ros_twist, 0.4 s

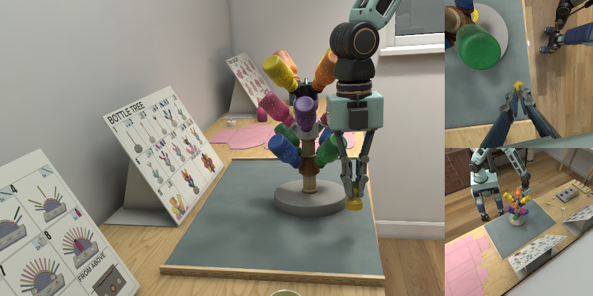R 326 391 114, 0 0 -100, -89 -46 0, 7. Base. Camera 58 1218 458, 55 -79 -28, -83 -55 -8

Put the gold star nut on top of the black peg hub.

twist: {linear: {x: 0.064, y: 0.027, z: 0.246}, angular: {x: 0.04, y: -0.02, z: 1.04}}
gripper: {position: 0.000}
cmd_vel: {linear: {x: 0.000, y: 0.000}, angular: {z: 0.000}}
